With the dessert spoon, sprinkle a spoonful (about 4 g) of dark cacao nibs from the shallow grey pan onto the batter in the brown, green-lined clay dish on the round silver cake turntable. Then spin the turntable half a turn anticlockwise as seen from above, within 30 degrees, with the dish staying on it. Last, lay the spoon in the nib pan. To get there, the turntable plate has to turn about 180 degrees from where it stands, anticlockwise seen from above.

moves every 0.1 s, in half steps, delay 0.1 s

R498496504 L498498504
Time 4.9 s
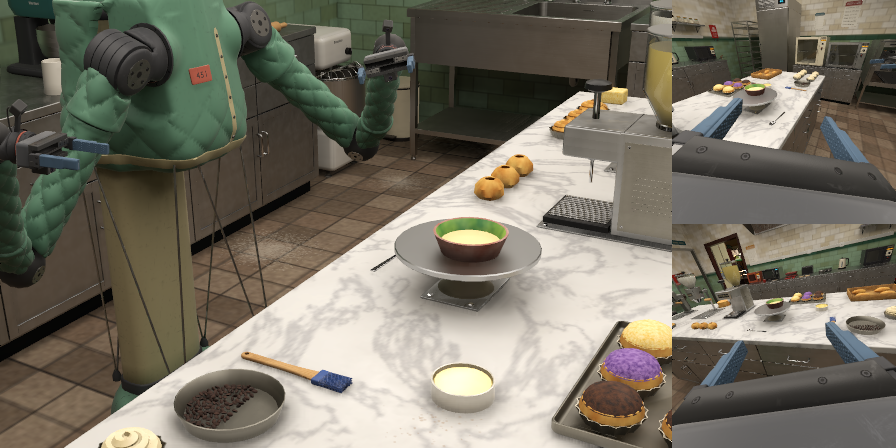C522 R383628660597509478478494403110e304721747 L528620788490507401403523511110e515705929

R500498500 L500500496501498503500
R502500496499500502500 L502506486505498504497
R506502492497498503500 L508516466509496510500
R508504486496498505496 L510528446514492517497
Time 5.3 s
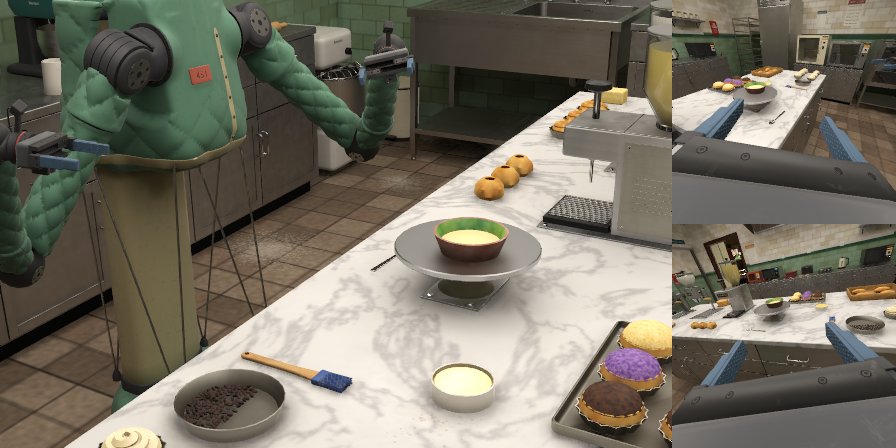C522 R383628659597509478478494403110e304721746 L528621785491509401403520511107e516705928

R512508477497498507500 L513536429518488523500
R516512468496498509497 L515540419521486527497
R519516460493498510500 L516542416523486527500
R523516457493498512497 L514542417525484528497
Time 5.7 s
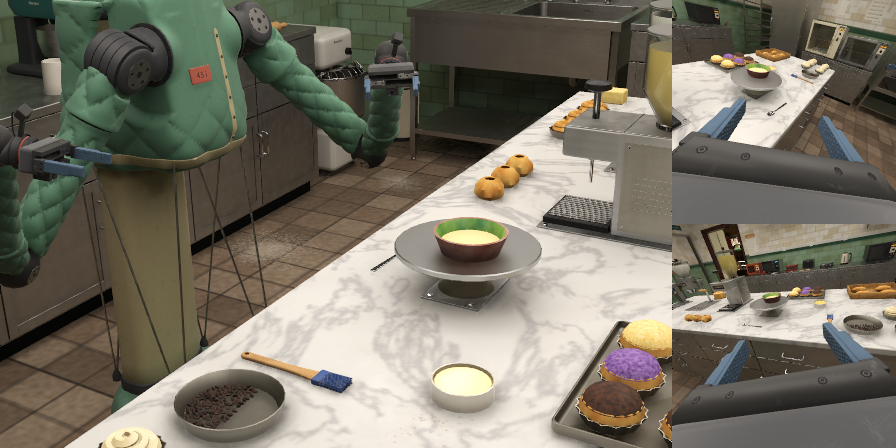C522 R386631653597514479480490402103e303719742 L531630769496522402400502504101e521706914

R523516456493498512500 L512540420524484525500
R526514455493496512496 L509536423524484525500
R525516452492496514500 L506532424523482527500
R526516450492496514497 L503528427521480527495
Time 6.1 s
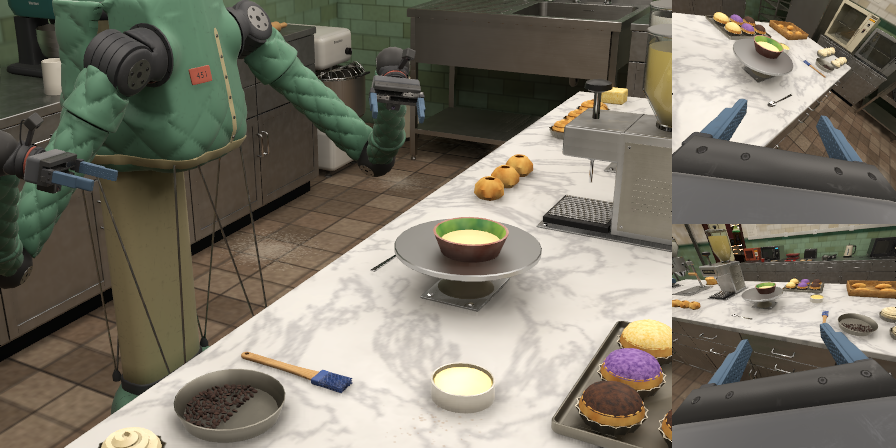C522 R392635643596521481484483403096e301714733 L534638751501538408402483492098e525706894

R527516453492496514500 L499526430522478525500e503498397
R527514453492496514495 L497522436520478524497
R527512453492496514500 L494516439521478522500
R527510453492496514495 L493514440521476522497
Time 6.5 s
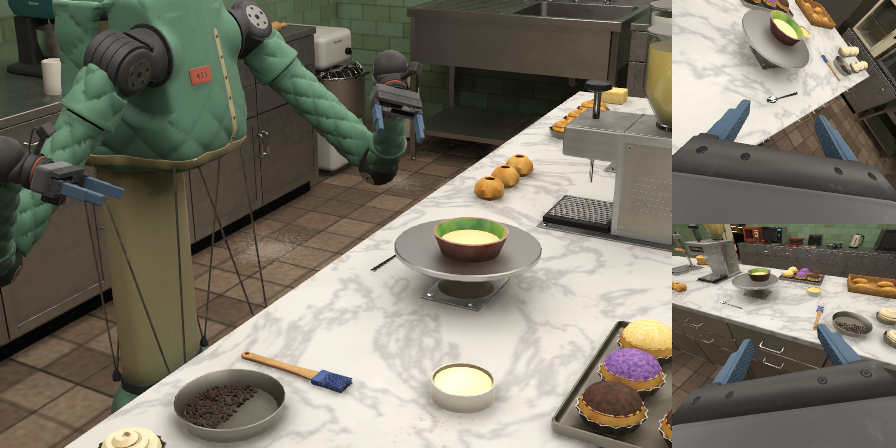C522 R398639631594530483490476403088e300708723 L534644736506553415409468473090e526705873

R527510453494496515500 L490514441521474522500
R525512452493494517496 L489514445519474521497
R528510451491494516500 L486514446517474520500
R528508451491494516496 L484514450517472520497
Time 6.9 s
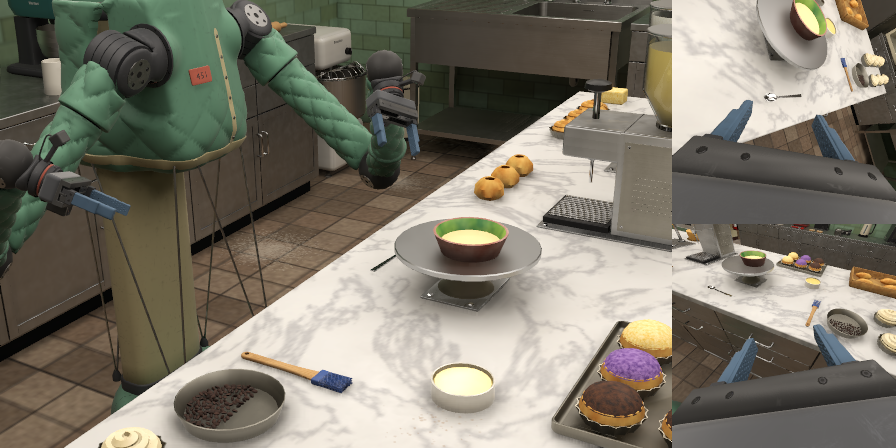C522 R404642620591540485497470405079e299701712 L532648723512566426422460452084e526701855

R527510453492494514500 L485512454518472519500e515458439
R527510453491492516495 L484512456519470517497e543434455
R527510453491492516500 L486514461517470516500e550426465
R527510453491492516496 L481514464517468516500e545426461
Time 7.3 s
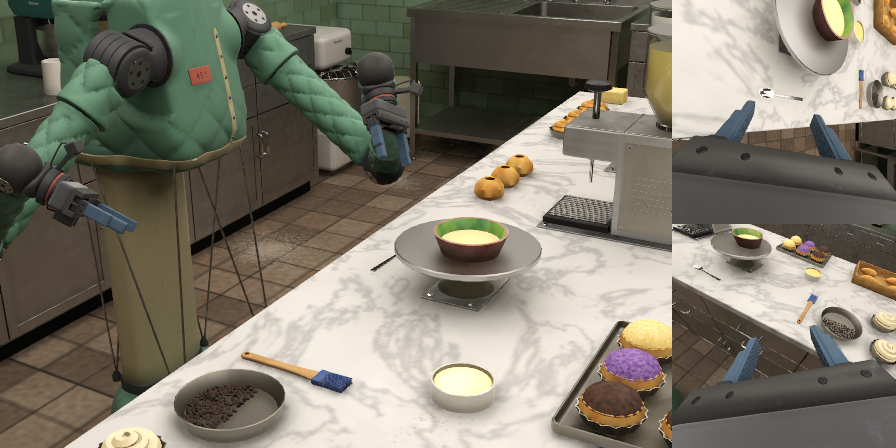C522 R410646608586550487507464407070e299689698 L528652711517578440443458429078e531689841

R525512452492492514500 L480512465517468516500e538424457
R525514452491492516495 L480512465516468513495e533424453
R524514454493492517500 L481512468516468513500e529424453
R524514454493490517496 L481514468517468512497e525422452
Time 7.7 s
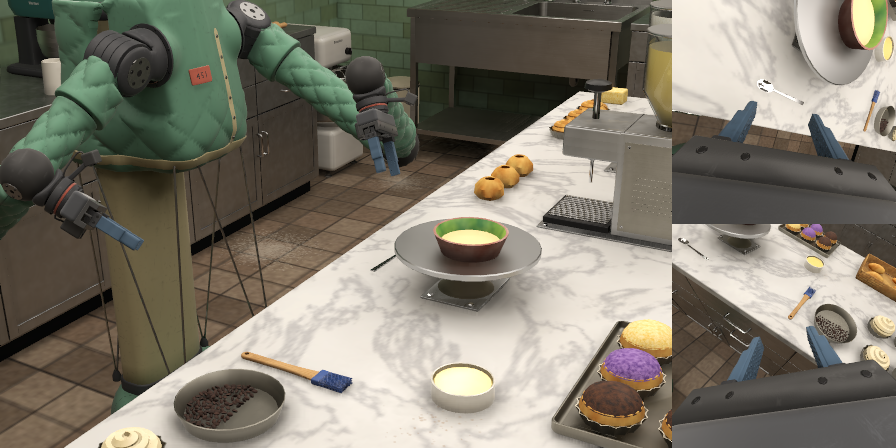C522 R415649599581557489516461409061e300681691 L525655704521586453462463415073e537678835

R524514454491490516500 L483514469515466511500e520422452
R524516454491490516495 L484514471514466508497e515424450
R522518453494490515500 L482514475514466508500e509424447
R522518453494490515494 L482514475515466506497e504424445
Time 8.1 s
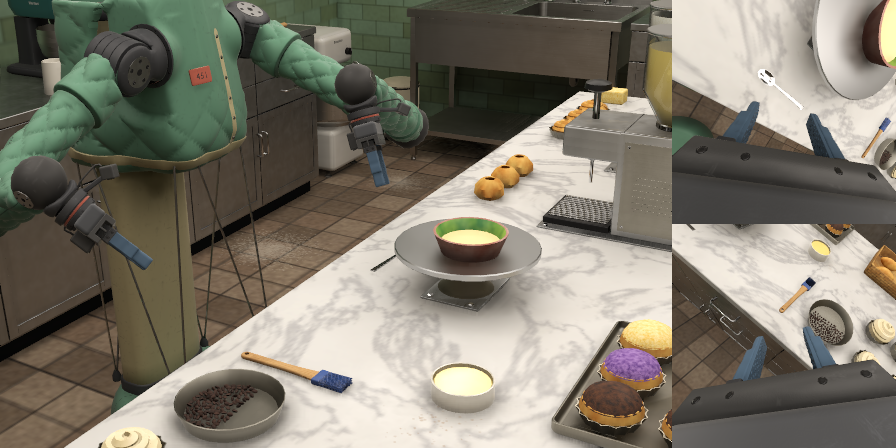C522 R421654588575566492527459413052e302669680 L521659697524592469488471405067e543662826

R522520455494490515500 L485516474515466506500e499426445
R522520455493488517495 L485516474514464504497e495422441
R520520454493486517500 L485516474514464502500e489420439
R520522454493488517495 L487516475514464502497e483424438
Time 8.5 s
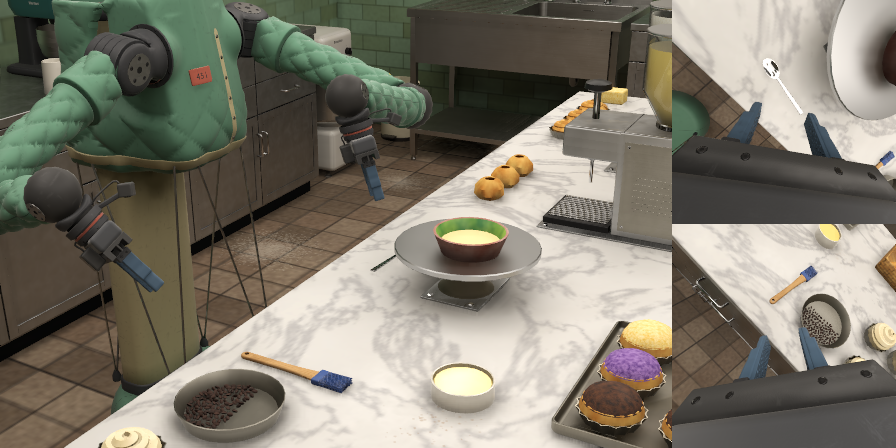C522 R426659577567574495540459418041e306656671 L518664691527595486514482403061e544645816

R517520460494490515500 L490514478511468500500e479432441
R514516467495490511500e536436461 L493510482509472499500e478442445
R510514472496490509496e538452466 L494510484509476499500e474452450
R506514470495492511500e556494472 L493510482510476498500e466452446
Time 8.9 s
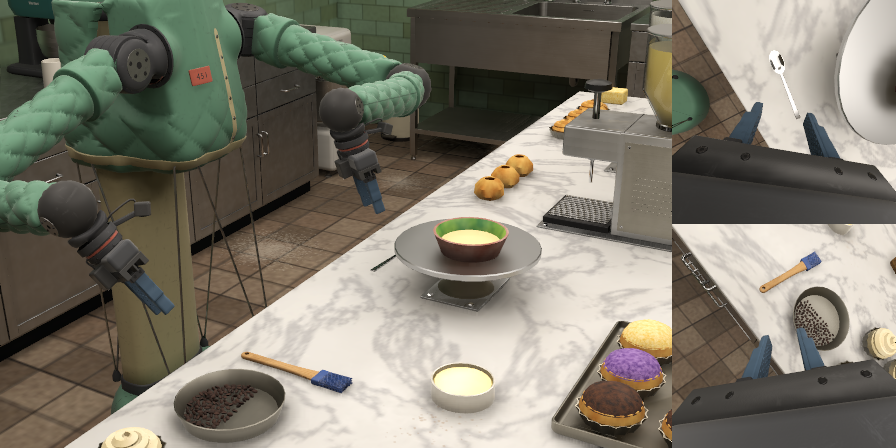C522 R430664568560580498550461423032e311642663 L517667686529596501536490407058e542630806

R509518469495492511500e577538477 L493512480511472496500e462448440
R513520469495490511497e592556478 L495516476511470496495e454448435
R515520465497490512500 L496518474511466494500e445450431
R514518467497490512500 L496518474511466494500e437462428
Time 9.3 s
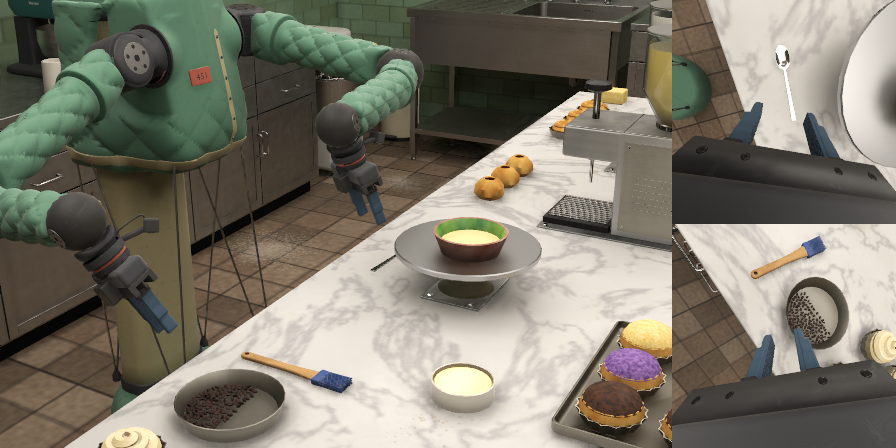C522 R432669560553585500559463428029e321643658 L516671680530594515554496416054e536619797

R508514475496492509500 L495516476511468494500e432476430
R506508485497494507500 L495512481509472495500e435488438
R502502490498496506500 L495504487506480496500e444500448
R502500496498498504497 L496502494503488497500e456512460
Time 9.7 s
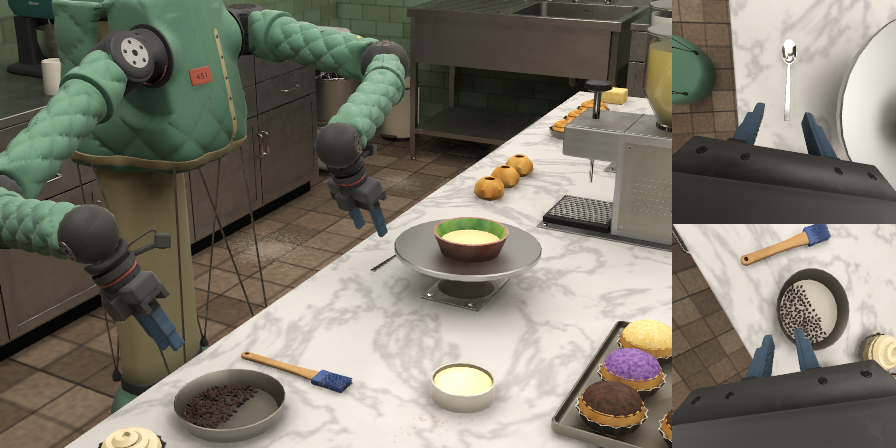C522 R435673554547588502565467432029e334645655 L515675675529591530572500431053e524611784

hold
L499498502
R497494503498500499500
hold
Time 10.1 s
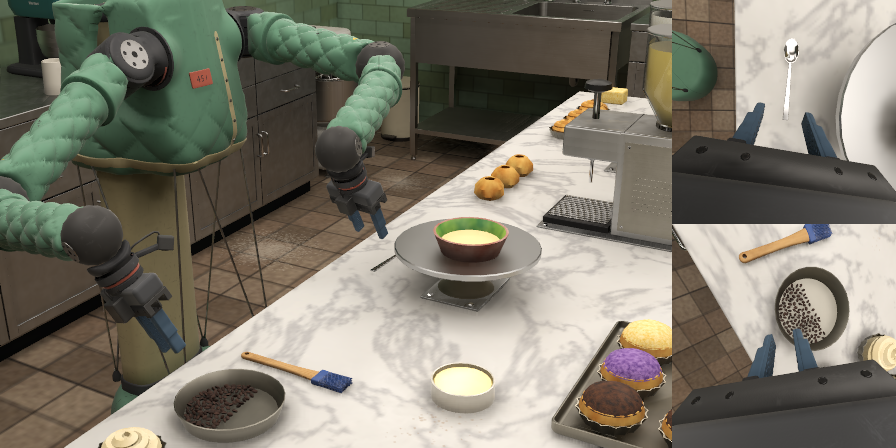C522 R435673554546589502566467432026e335647655 L515676674529591531574500432053e523612783

hold
R498496504500500500500
L498498504
hold
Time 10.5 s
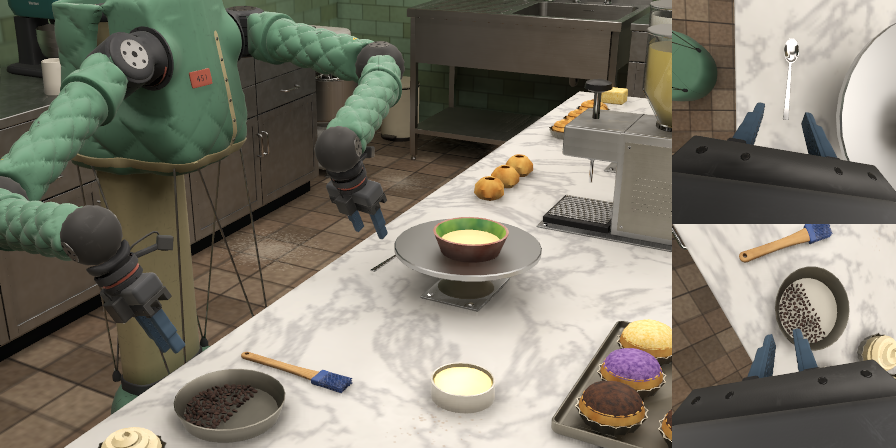C522 R435673554546589502566467433026e335646655 L515676674529591531574500432053e523612783

hold
R497496503 L498496504
hold
L498494506
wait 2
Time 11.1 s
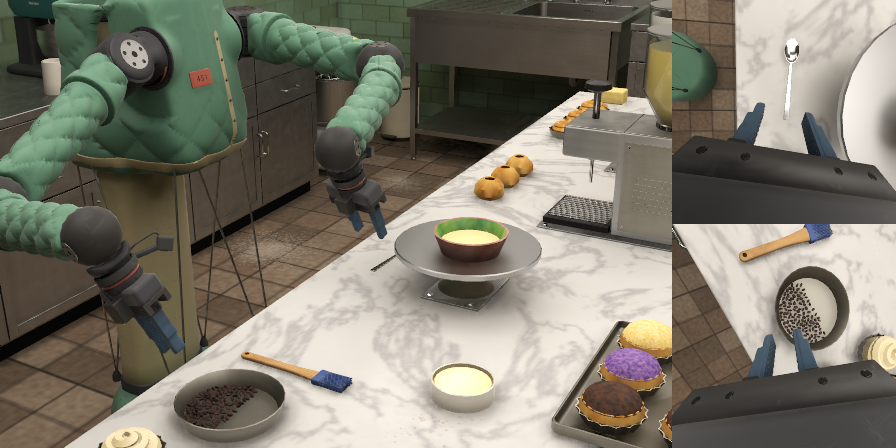C522 R435673554546589502566467433026e335647655 L515675674529591531573500432053e523612783

L498496504
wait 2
R502504505 L501506507
R508516508 L506520511
R515534511 L512538518
R521548511 L514552523502500501500
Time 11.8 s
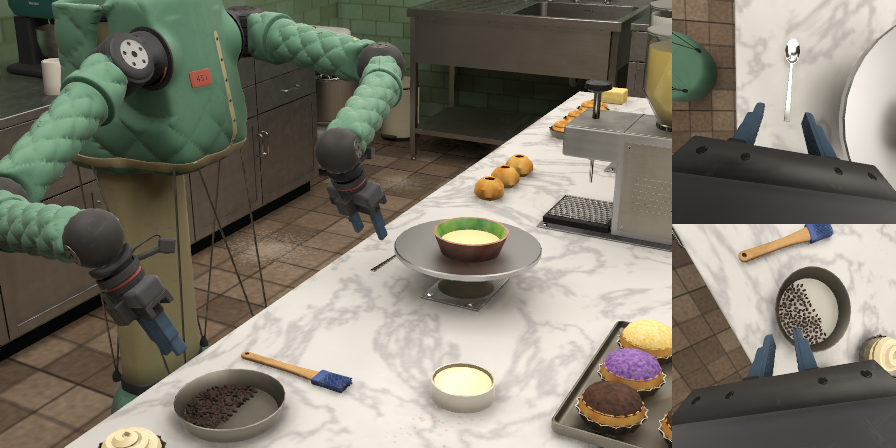C522 R436675554547588502566467433026e335647655 L515677675529591531573500432053e524613784

R523554512 L514556523
R521552511 L512552523
R516538509 L510538517
R510522507 L505524513
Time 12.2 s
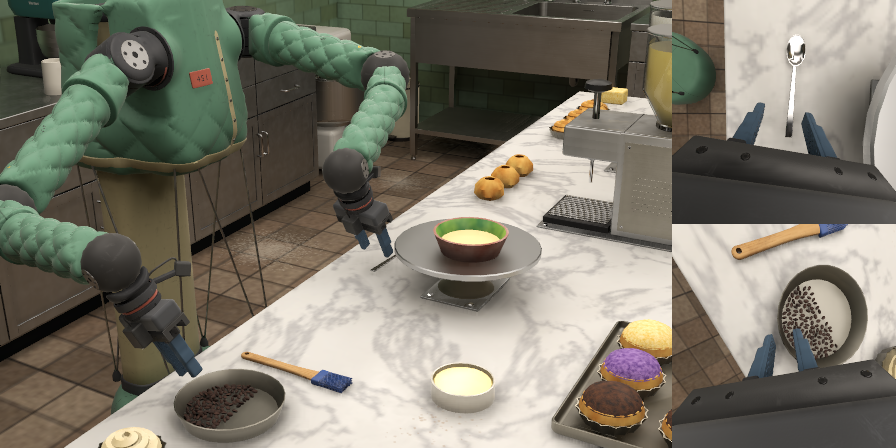C522 R441688556546589502566467433026e338653656 L519690680529590532573501432053e527620787

R505512504 L502514510
R505510504 L503512508
R503504503 L502506505
hold
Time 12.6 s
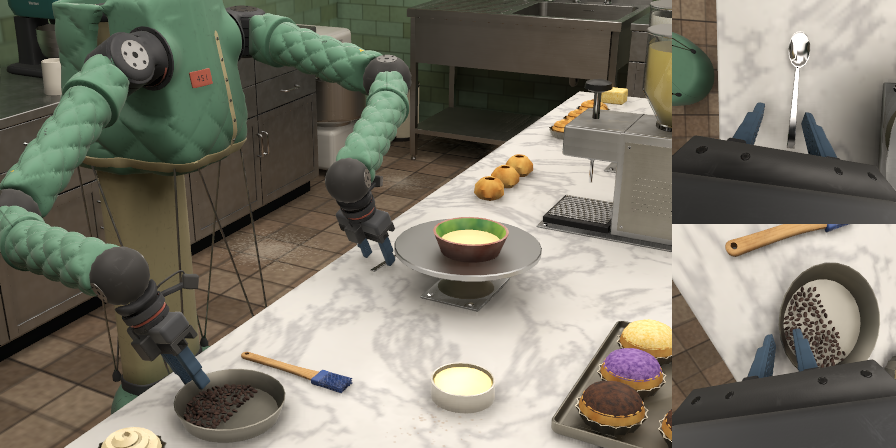C522 R443691556546589502566467433026e340654656 L519694681529590532573500432053e528621788

L500500504
R497496503500500500474 L500500504500500500460
L500500504500500500460
R498496504 L500500504500500500460
L500500504500500500460
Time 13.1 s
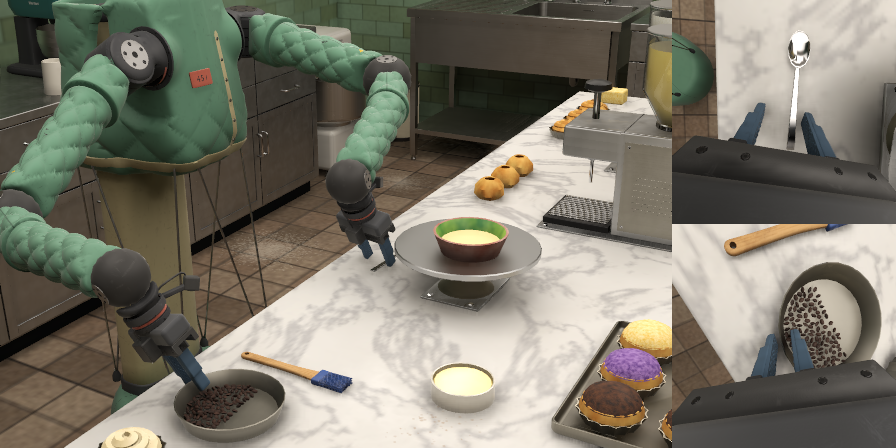C522 R443691556546589502566467433010e340654656 L519694681529590531573500432041e528621788

hold
hold
hold
hold
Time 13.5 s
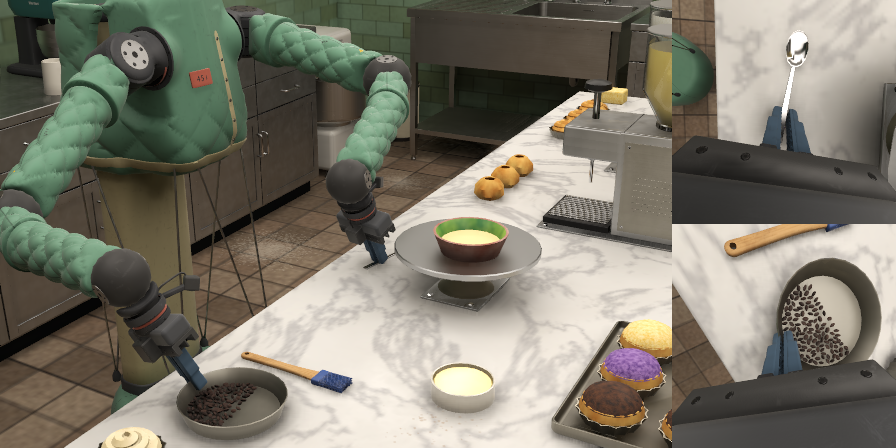C522 R443691556546589502566467432003e340654656 L520694681529591531573500432009e528621788

R498490504 L498494504
R498482504 L498484506
R498464504 L495468507
R497444503 L492448509
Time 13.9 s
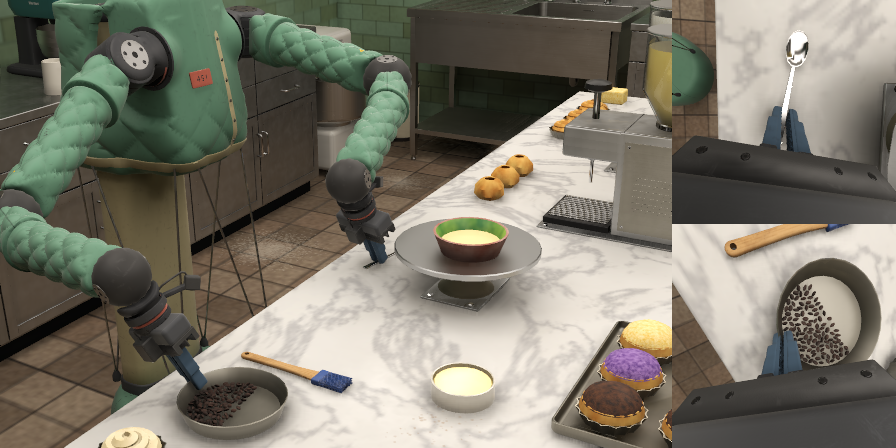C522 R443691556546589502566468433003e340654656 L519693681529590531573500432009e528621788

R497440503497500497500e527498494 L490446509
R497450503 L491454507
R498470504 L493474506
hold
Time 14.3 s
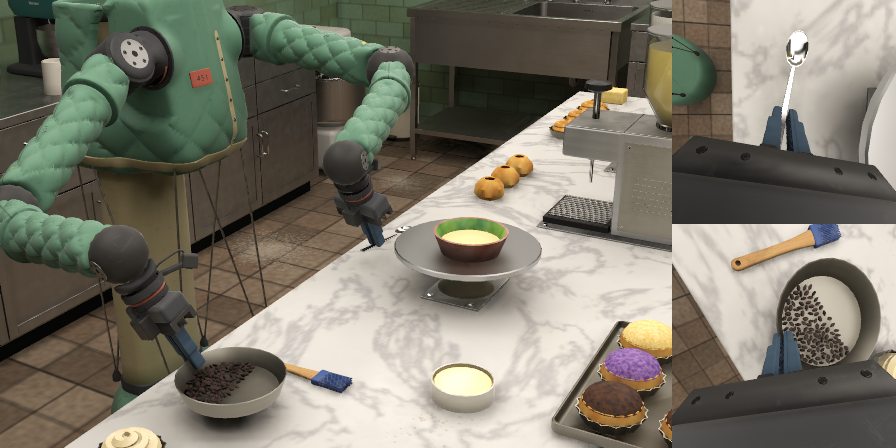C522 R443680557546589502566467433003e340651655 L518683682529591531573500432009e530615789

hold
R497494503
hold
hold
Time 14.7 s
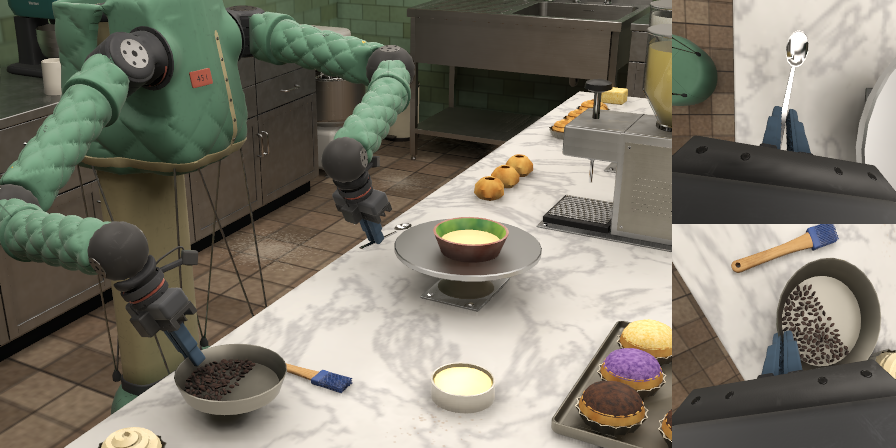C522 R443680556546589502566467433003e340651655 L518683682529590531573500432009e530615789

hold
R498490506
R497488507
hold
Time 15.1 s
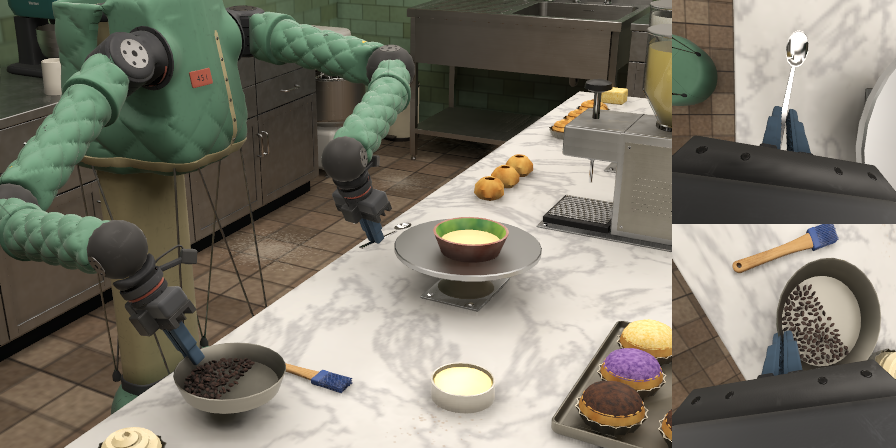C522 R443680557546589502566467433003e339651655 L518683682529590531573500432009e530615789

hold
hold
R503486512 L499484502500502500500
R513476525499498497500 L499468502
R525460543499494497500 L499438502500504500500e485450485
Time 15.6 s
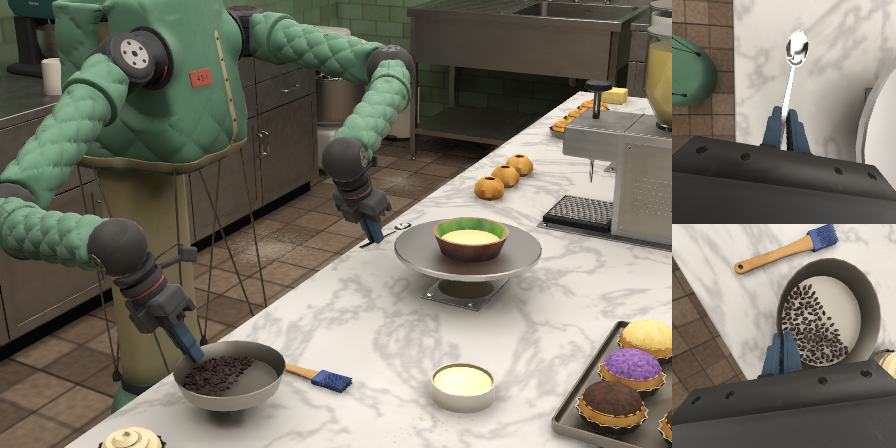C522 R443678558546589502566467433003e338650655 L518681682529590531573500432009e530614789

R536448559499490497500 L500416504500508500500e485424485
R543440568499490497500 L507400503500516500500e485410489
R545438572499490497500 L514406504499522502500e488422497
R549434573502490494500 L521428502499530502500
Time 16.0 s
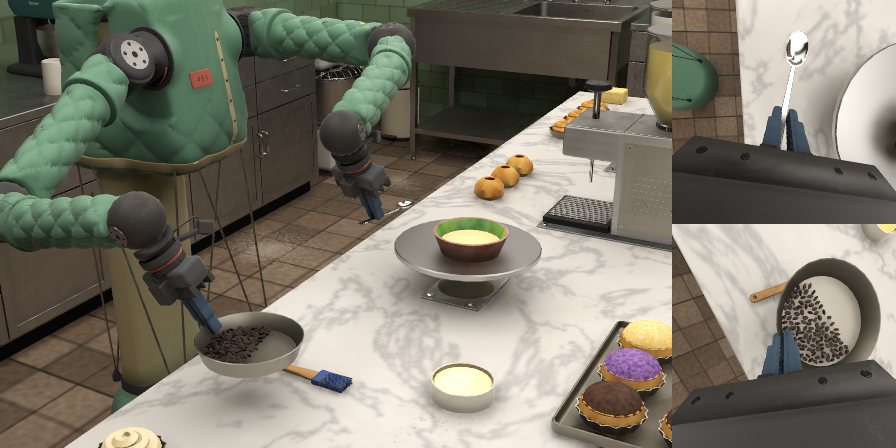C522 R450670568546588505570467437003e338649655 L518667682531590529568500427009e530599790

R548436575508488491500 L526460505500536504500
R547436572518488484500 L529476504500538504500
R548434575524488480500 L528478501498540504500
R547438574527490477500 L527478503499538502500
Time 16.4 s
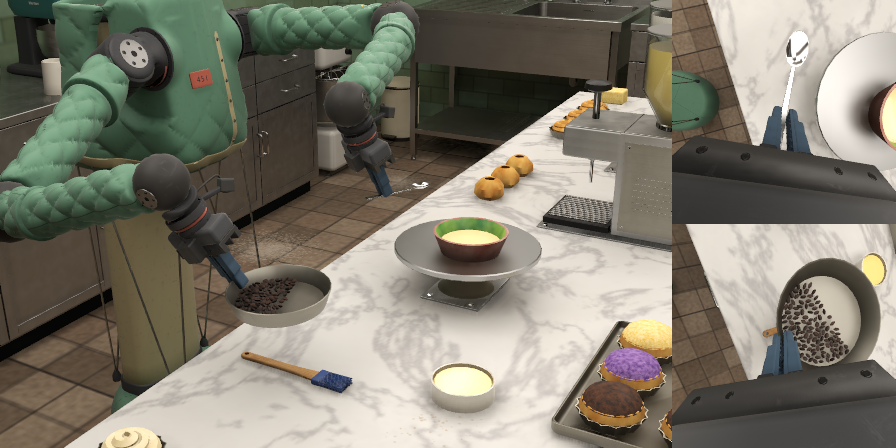C522 R460658583551585514573466441003e341650654 L523657682535591521548502413009e533590795

R546442576530488476500e557540505 L524478504499538502500
R544450575532488477500 L524478504499538502500
R548456577532486477500 L526478505498538504500
R549464578530486480500 L527478503500538504500
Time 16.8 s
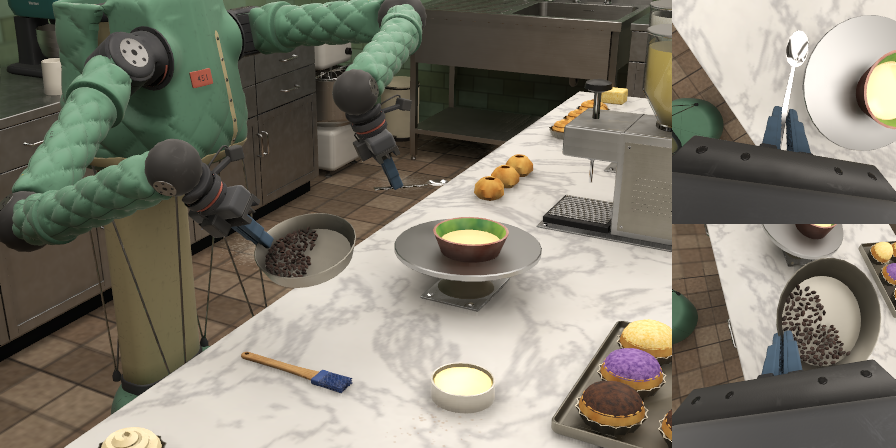C522 R470647598560571536573468440003e348656655 L529653682538592510522502403009e537586800

R550472576524488484500 L527478503501538503500
R550480580518488488500 L524478504499538502500
R551486585512486492500e558538512 L524478504498538504500
R554490588507486494500 L524478504498538504500e516532513
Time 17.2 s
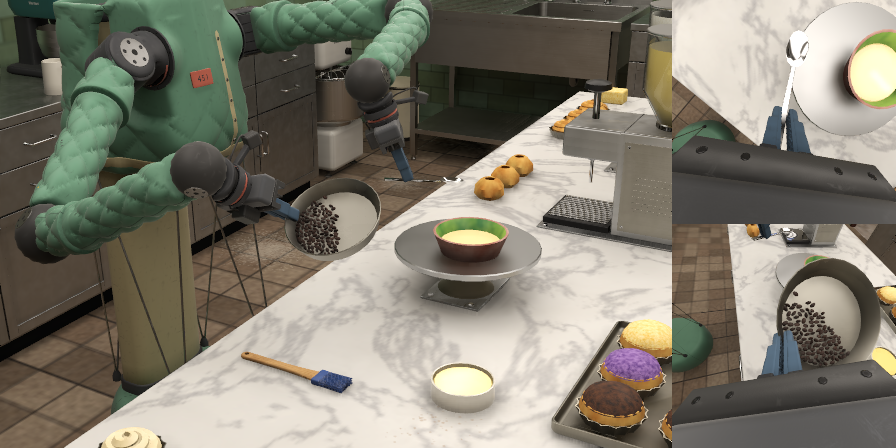C522 R483641617563556555576471442003e359665657 L536649682536593499491502400009e543584809

R556494587502488496500 L526478505498538504500
R558498588494488499500 L528480505501538503500
R556500587488488502500 L528480505501538503500
R547502572486490503500 L522486505501530503500
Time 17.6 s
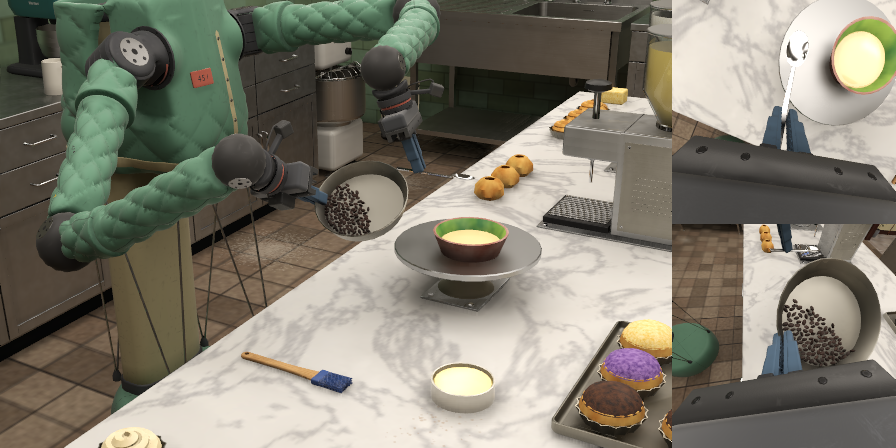C522 R493642632558555560581471449003e365668658 L541645682533594490466502406009e547587813

R538504558483492504500 L518488503499524502500
R532504548483494504500 L516488503500520500500
R532504548483494504500e545504502 L515488504500518500500
R534506547483494504500 L515490504502518501500
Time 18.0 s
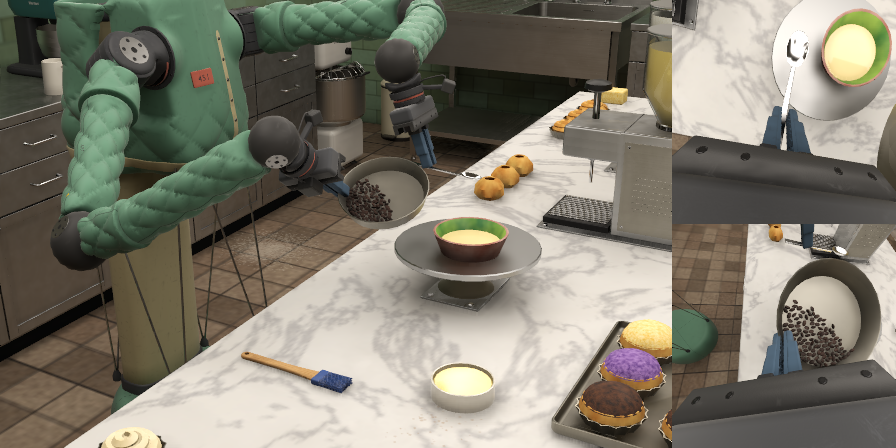C522 R503644646551566556585469458003e373667658 L546643682529595484447502415009e549587818

R536506548482494501500 L517492505501520503500
R534506547481494503500 L519490506501520503500
R535506550481494503500 L518490508502520501500
R548512562474494504500 L525488507502526501500
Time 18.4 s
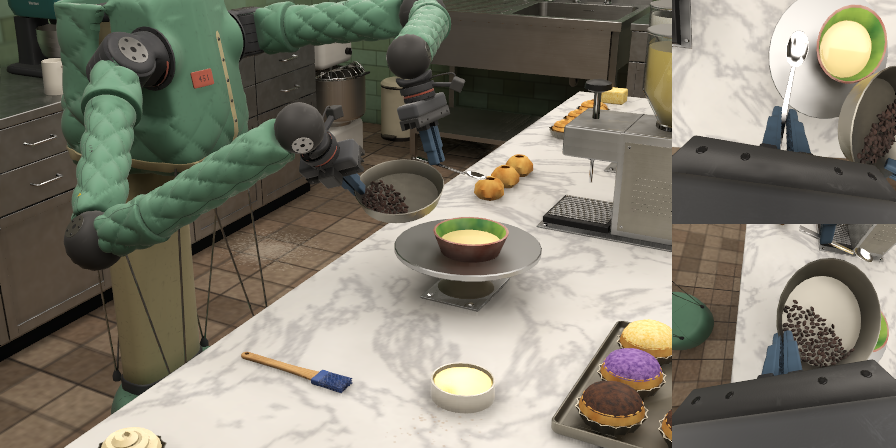C522 R510646655547573550588468465003e378667658 L549642683525595482437502422009e551588820

R562518574467492506500 L534486506504534502500
R567518581467490506500e585500515 L542486509503536503500
R563516577472490503500 L544488510504538502500
R547512559480492500500 L545490511506538502500
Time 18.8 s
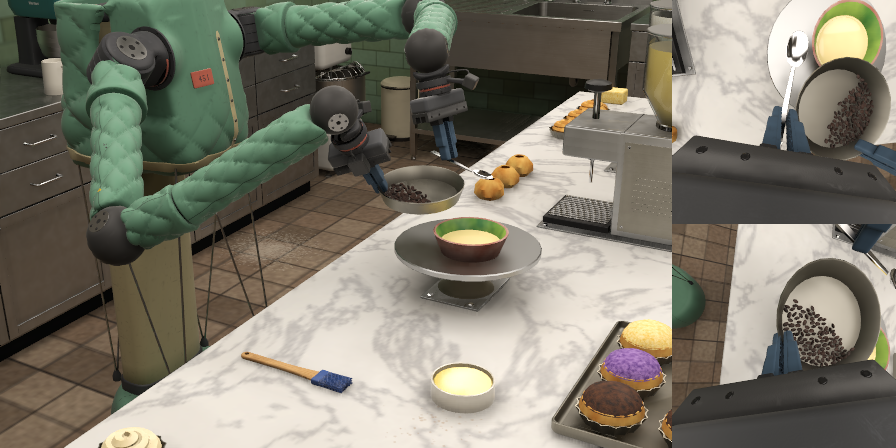C522 R524651671539586534592466479003e395665660 L557640684518596479419503441009e553589824

R526504535489494500500 L544488510506538502500
R509498515496498498500 L542488509506538501500
R501496507 L544488510504538500500
R498494504 L545490511506538501500
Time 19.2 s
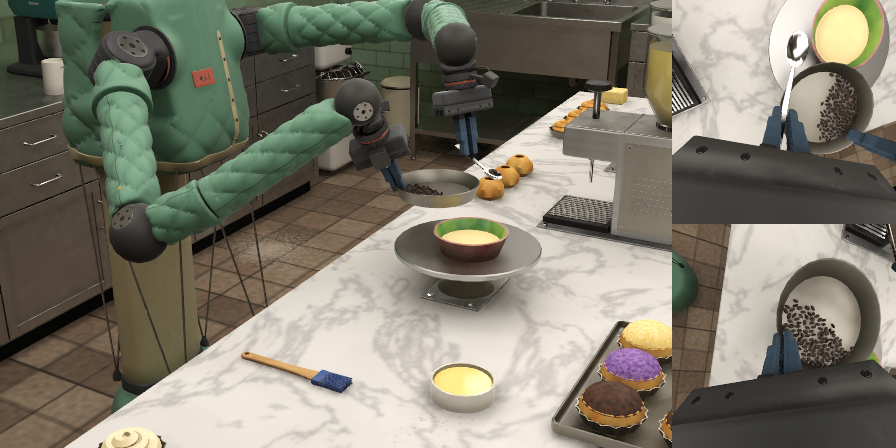C522 R529653677537589528593466484003e398665661 L566638685512597479407503463009e553591824

L549490512506538502500
L549490512506538502500
L549490512506538501500
L547488512506538501500
